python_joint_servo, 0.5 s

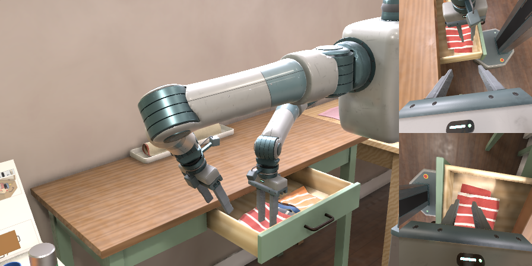R joints 64 -9 -113 96 61 -76 25, 338 165 807, 0 0 -100, 100 -1 0, 39. L joints 88 84 -125 125 94 -43 -61, 364 352 932, 0 -47 -88, -100 1 -1, 80. Torso joints 845. Base. Camera -589 1182 1622, 73 -59 -34, -64 -77 -4
right.servo_j([1.117, -0.155, -1.979, 1.679, 1.073, -1.319, 0.431])
right.gripper.move(0.039)
left.servo_j([1.530, 1.458, -2.173, 2.176, 1.646, -0.744, -1.063])
left.gripper.move(0.080)
torso.move(0.845)
base.move(0.000, 0.000, 0.000)

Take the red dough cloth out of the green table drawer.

right.servo_j([1.063, -0.165, -2.014, 1.592, 1.035, -1.277, 0.394])
left.servo_j([1.529, 1.456, -2.173, 2.177, 1.645, -0.742, -1.061])
